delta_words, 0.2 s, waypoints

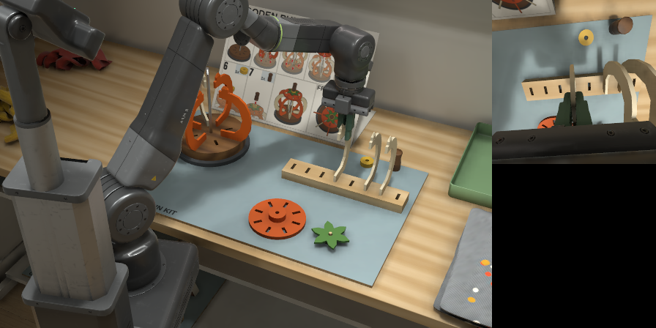R 213 993 1399, -2 100 -5, 89 0 -46, 5. Camera 1137, -1 61 79, 100 2 0

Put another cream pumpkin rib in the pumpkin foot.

R up 18 away 1 ccw 1 close 5
